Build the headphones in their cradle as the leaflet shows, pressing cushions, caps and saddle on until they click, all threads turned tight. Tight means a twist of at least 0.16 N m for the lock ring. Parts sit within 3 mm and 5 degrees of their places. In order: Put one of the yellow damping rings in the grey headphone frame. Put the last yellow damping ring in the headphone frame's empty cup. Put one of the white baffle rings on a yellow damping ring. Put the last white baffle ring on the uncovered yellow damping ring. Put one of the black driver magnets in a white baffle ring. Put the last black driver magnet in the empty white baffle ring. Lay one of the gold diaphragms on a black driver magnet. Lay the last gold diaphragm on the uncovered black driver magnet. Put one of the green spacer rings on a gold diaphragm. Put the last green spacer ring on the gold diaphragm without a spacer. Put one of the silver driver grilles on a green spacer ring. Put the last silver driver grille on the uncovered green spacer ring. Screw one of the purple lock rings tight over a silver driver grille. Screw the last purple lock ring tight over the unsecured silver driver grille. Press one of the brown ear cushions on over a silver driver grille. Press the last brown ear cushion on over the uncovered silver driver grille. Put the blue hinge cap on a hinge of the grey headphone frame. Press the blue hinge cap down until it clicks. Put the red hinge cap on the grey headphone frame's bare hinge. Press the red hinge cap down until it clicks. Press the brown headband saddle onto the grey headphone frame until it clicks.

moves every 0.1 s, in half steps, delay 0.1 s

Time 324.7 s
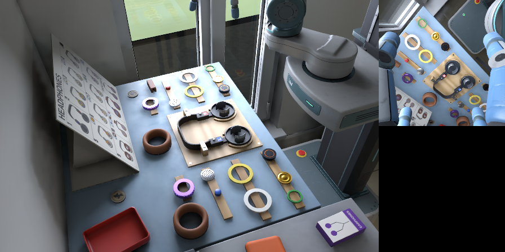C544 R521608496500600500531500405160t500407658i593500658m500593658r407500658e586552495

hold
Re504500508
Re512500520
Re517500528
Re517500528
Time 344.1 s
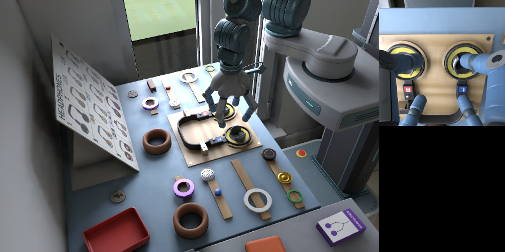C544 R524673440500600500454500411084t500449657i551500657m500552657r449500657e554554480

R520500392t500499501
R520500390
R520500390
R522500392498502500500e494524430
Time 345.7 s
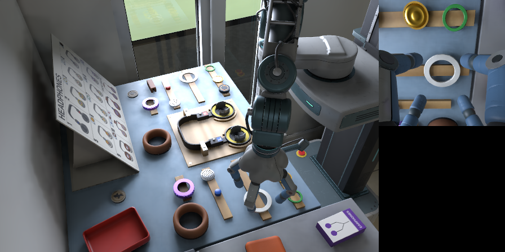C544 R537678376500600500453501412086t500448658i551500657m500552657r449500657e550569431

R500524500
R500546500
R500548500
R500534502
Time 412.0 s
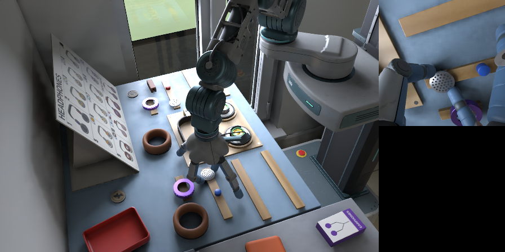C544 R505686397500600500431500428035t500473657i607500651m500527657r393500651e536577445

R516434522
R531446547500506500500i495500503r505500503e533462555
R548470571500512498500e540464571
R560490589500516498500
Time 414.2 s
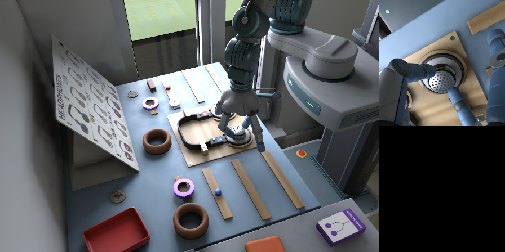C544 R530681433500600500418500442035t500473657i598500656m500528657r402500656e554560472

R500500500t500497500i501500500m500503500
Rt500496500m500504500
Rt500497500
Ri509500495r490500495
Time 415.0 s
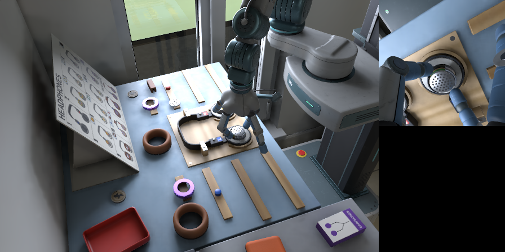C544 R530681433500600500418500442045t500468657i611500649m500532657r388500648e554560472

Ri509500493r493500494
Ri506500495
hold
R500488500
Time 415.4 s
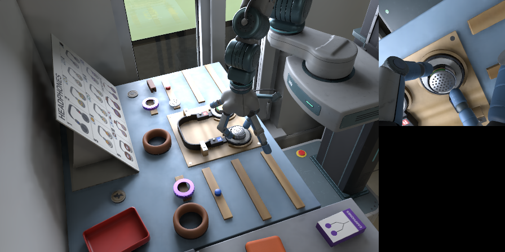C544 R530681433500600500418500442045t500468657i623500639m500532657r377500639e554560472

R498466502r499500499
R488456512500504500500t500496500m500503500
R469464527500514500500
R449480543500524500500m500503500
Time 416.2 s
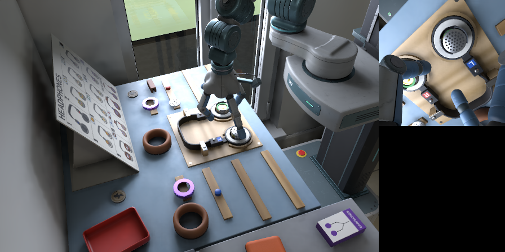C544 R515673445500600500407500463052t500464657i624500639m500535657r376500638e552558482

R418500570502542500500e471520529
R418498572500542502500e465520527
R418500570500542502500
R420502568500542502500
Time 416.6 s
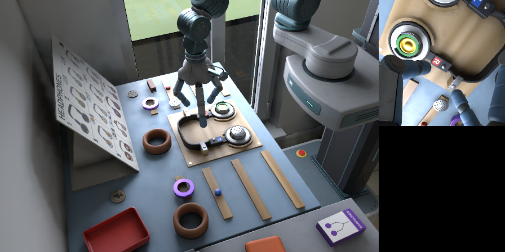C544 R498673461501600500400501493052t500464657i624500639m500536657r376500638e545561488

R423506566500540500500
R437516557500532500500
R457530535502518502500
R480528516
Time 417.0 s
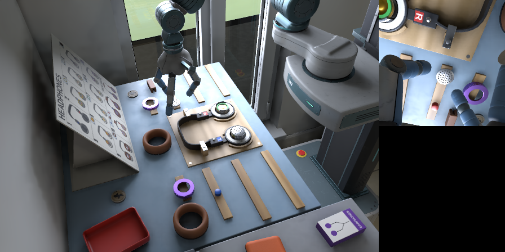C544 R482674474501600499402501522052t500464657i624500639m500536657r376500638e536566493

R492514506
hold
hold
hold
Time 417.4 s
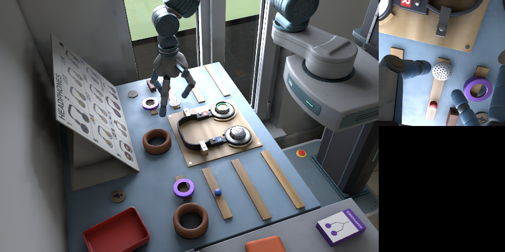C544 R479678477500600500403500524052t500464657i624500639m500536657r376500638e533568493

hold
hold
R500524498
R498546498
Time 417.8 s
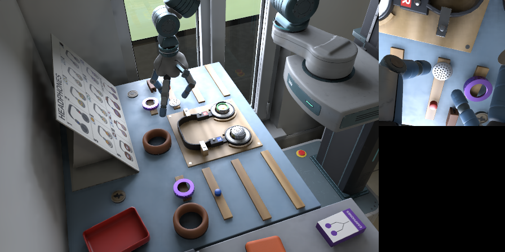C544 R479678477500600500403500524052t500464657i624500639m500536657r376500638e533568493

R498548500
R498532500
R500516500
hold
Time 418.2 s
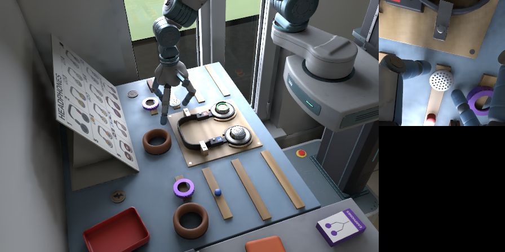C544 R479687477500600500403500524052t500464657i624500639m500536657r376500638e529572491

hold
Rt500505500m500494500
Rt500511500m500488500
Rt500511500m500488500
Rt500501500m500497499
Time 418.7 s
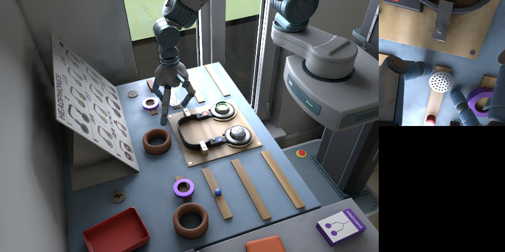C544 R479687477500600500403500524043t500469657i624500639m500531657r376500638e529572491

Rt500503498i498500502m500493497r502500502
Rt500505497i494500506m500491495r507500506
Ri493500506m500492497r507500506
Ri492500506m500492497r507500506
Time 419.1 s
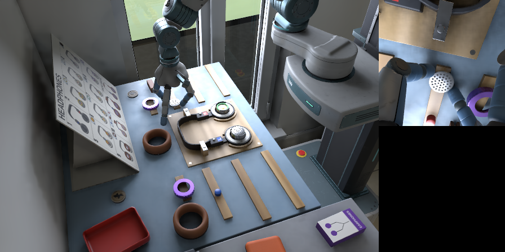C544 R479687477500600500403500524036t500472657i622500640m500527657r378500640e529572491

Ri493500506r507500505
Ri493500505r507500505
Ri493500505r507500505
Ri494500504r507500505
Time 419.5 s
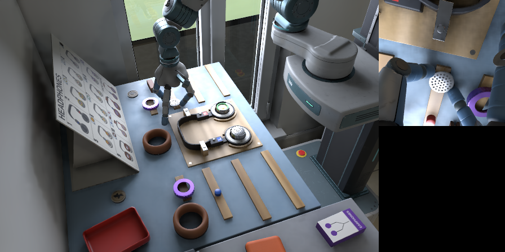C544 R479687477500600500403500524035t500472657i613500648m500527657r387500647e529572491

R500486500i495500503r507500505
R500460500
R510440496i497500502r501500500
R526434491500496500500i496500502r497500498
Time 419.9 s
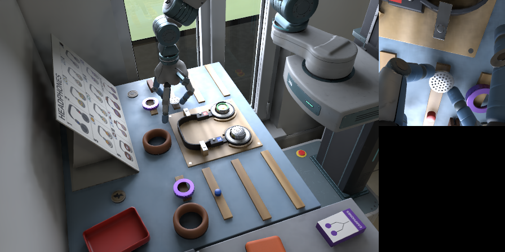C544 R479684477500600500403500524035t500472657i606500652m500527657r394500653e530570492

R552448483500492498500e558466509
R581472474500486498500i498500501r502500501
R599490468500480500500i497500501r502500501
R605498462500478500500
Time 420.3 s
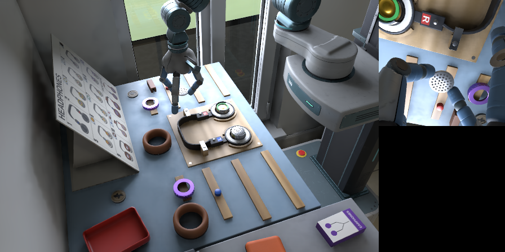C544 R490673473500600500402500518035t500472657i603500654m500527657r393500651e542563493

R605500462500478498500i497500501r502500501
R603504466500478498500i496500502r503500501
R585514472500484498500
R558526481500490498500i498500501r503500502
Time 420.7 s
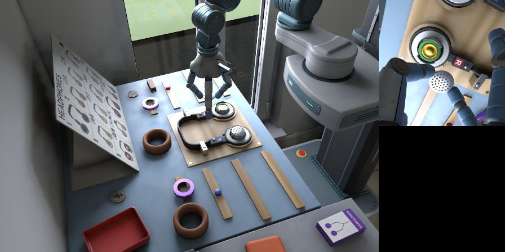C544 R511673466499600500400499502035t500472657i599500655m500527657r396500653e555557492

R530528489r505500502
hold
R502504500r502500501
Rr501500501
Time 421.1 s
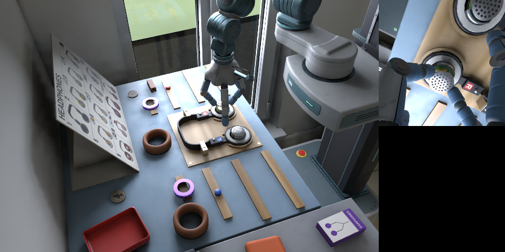C544 R520678463500600501400500498035t500472657i597500656m500527657r401500655e556557490

R500500500
hold
R500506500
R498512500
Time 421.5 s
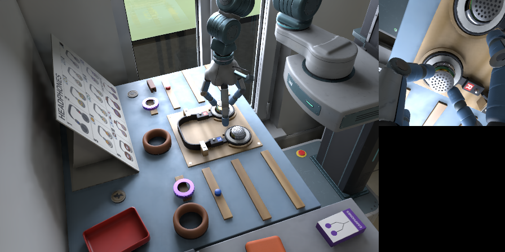C544 R520678463500600500400500498035t500472657i597500656m500527657r402500656e556557490

R498516500r499500499
R500514500t500504499m500494498
R500508500t500501500m500498500r499500500
R500502500t500499500m500501500r500500501
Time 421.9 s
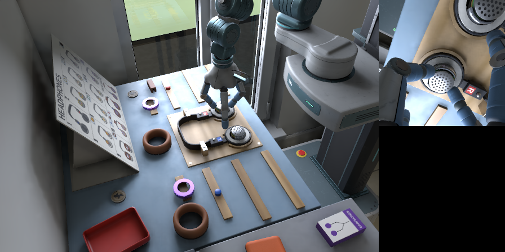C544 R520681463500600500400500498036t500472657i597500656m500527657r402500656e554558489

Rt500497500m500503500r501500501
hold
Rr501500500
Ri510500495m500502500r491500495
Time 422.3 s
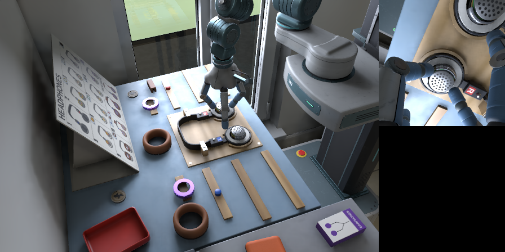C544 R519681463500600500400500498041t500469657i597500656m500529657r402500657e554558489

Rt500499500i515500492m500502500r488500493
Ri515500491m500502500r481500488
Ri514500490m500502500
Ri511500491r490500492
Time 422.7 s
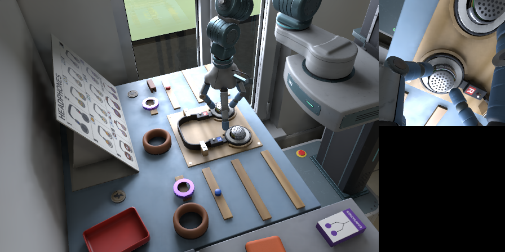C544 R519681463500600500400500498044t500468657i611500648m500531657r388500648e554558489

Ri510500492r493500494
R500492500i507500494r494500495
R500478500r495500495
R500472500
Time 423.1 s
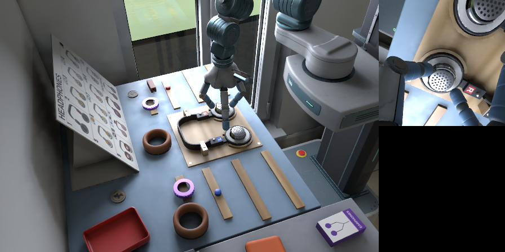C544 R519680463500600500400500498045t500468657i622500639m500532657r379500641e554558489

R500474500i501500499
R500480500
hold
hold
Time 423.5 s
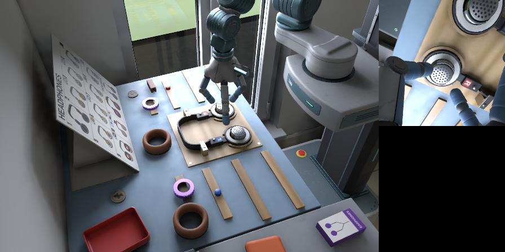C544 R520675463500600500400500498045t500468657i624500638m500532657r377500639e557556491

hold
hold
Rt500499500
Rt500490503i496500503m500509503r504500503
Rt500471506i487500511m500529506r513500510
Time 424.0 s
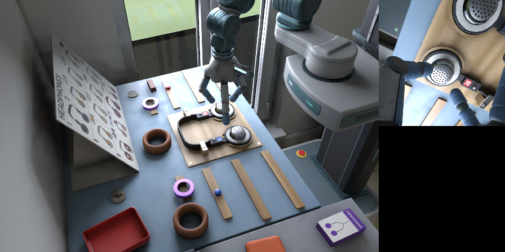C544 R520675463500600500400500498046t500468657i624500638m500533657r377500639e557556491

Rt500452503i477500516m500546503r523500515
Rt500453498i474500516m500549498r525500515
Rt500467494m500537494r519500510
Rt500484496
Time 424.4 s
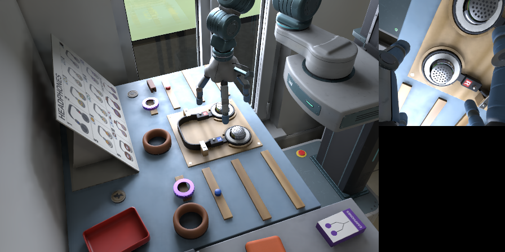C544 R520675463500600500400500498144t500416660i601500655m500580661r399500654e557556491

Rm500509497
Rm500503499
R498500496500498500500t500506500i493500500m500494500r507500501
R489498474500490500500t500512500i487500500m500487500r513500500
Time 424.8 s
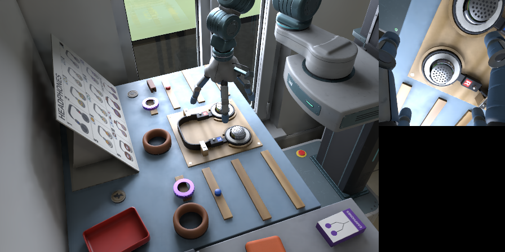C544 R520675463500600500400500498160t500406658i594500657m500593657r406500657e557556491

R479498448500478500500t500511500i488500500r512500500
R468498421500468500500t500511500i489500500m500489500r511500500
R462498403500460500500t500511500i489500500m500489500r511500500e461522441
R458498393500456500500t500510500i489500500m500488500r512500500e461528435
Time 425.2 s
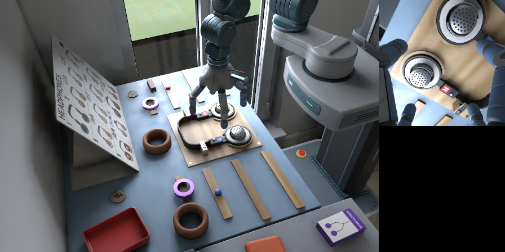C544 R514674450500600500402500480138t500421658i579500658m500579658r421500658e553557486

R458498393500454500500t500510500i489500500m500489500r511500500
R456498393498456500500t500510500i489500500m500489500r511500500
R456498393498456500500t500510500i489500500m500489500r511500500
R456498393498454502500t500511500i489500500m500488500r511500500
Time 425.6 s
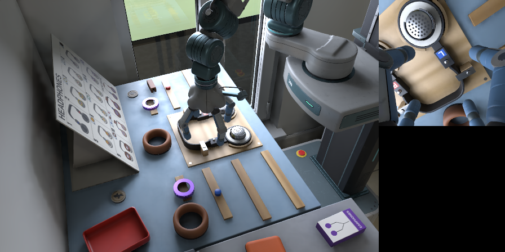C544 R505674428501600500414501449112t500435658i566500658m500565658r434500658e544563471

R456498393500454502500t500511500i489500500m500488500r511500500
R456498393500456502500t500511500i489500500m500488500r512500500
R458498393498456502500t500512500i488500500m500488500r512500500
R458500395498456502500t500506500i489500500m500495500r510500500
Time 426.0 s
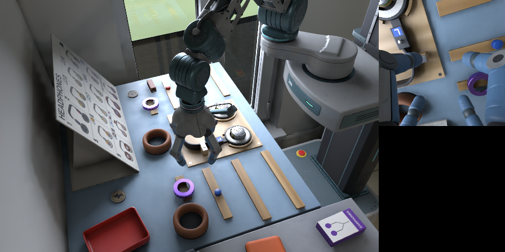C544 R496673405501600501435501424084t500448658i554500658m500551658r447500658e535570455

R462504401500460502500t500506500i494500500m500494500r505500500
R472520427500474500500t500502499i498500499m500498499
R483530458498488500500t500506498i494500498m500492498r506500498e483538468
R490524484t500501500i498500500m500498500r502500500
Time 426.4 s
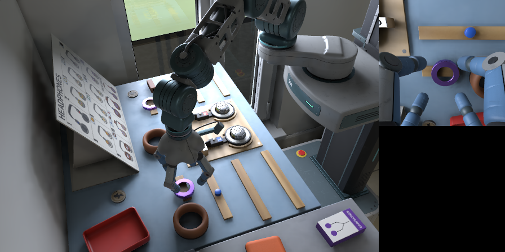C544 R489676387501600501456502410071t500455658i546500657m500545657r454500658e529579440

R498508496498500502500r501500500
Rm500502501
hold
hold
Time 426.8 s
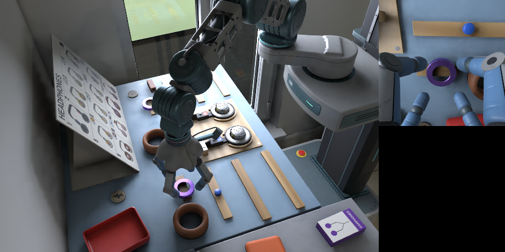C544 R489678386500600500457500410069t500456658i544500658m500544658r456500657e528582438

R500500500
R500504500
R498522500
R498540500
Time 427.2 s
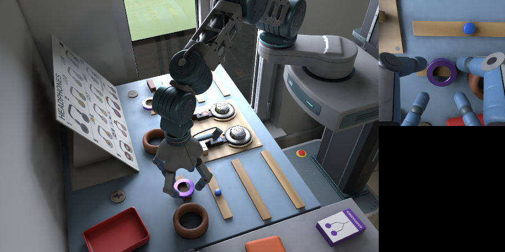C544 R489679386500600500456500410069t500456658i544500658m500544658r456500657e528582438

R500542500
R500532502
R500516502
hold
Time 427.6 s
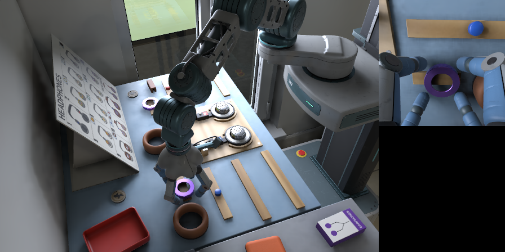C544 R488686386500600500456500410069t500456658i544500658m500544658r456500657e526586436

hold
Rt500507500i494500500m500494500r506500500
Rt500502499i498500499m500498499r502500499
R500500500t500506498i491500498m500491498r509500498
Rt500506500i495500500m500495500r505500500
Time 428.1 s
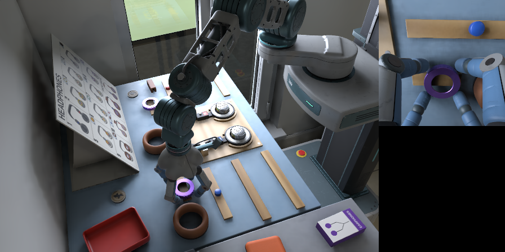C544 R488687386500600500456500410062t500460657i541500657m500541657r459500657e526586436

Rt500504501r503500501
Rt500500501i502500501m500501501r499500501
Rt500502498i494500498m500494498r506500498
Rt500507497i487500496m500487496r513500496
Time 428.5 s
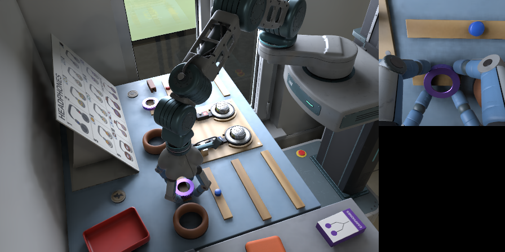C544 R488686386500600500456500410056t500463658i538500658m500537657r462500657e526586436

Rt500511496i482500494m500482494r518500494
Rr516500494
Rm500484494
hold
Rr515500495
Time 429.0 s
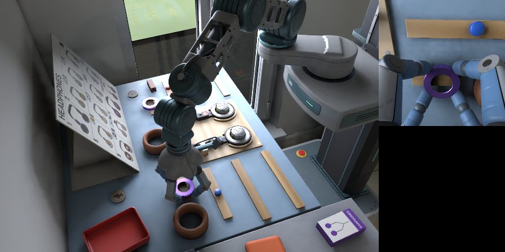C544 R488687386500600500456500410052t500464656i536500657m500535657r465500656e526586436

hold
R500486500
R500464500
R506446506500494500500
R516438518500484500500
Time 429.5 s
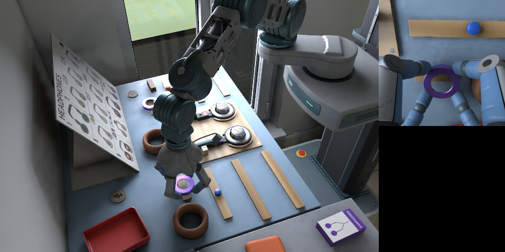C544 R489682386500600500457500410052t500464656i536500657m500535657r465500657e527584437

R531448537500462500500
R545470551500434500500
R555488561502416500500e539468555
R557496565502410500500
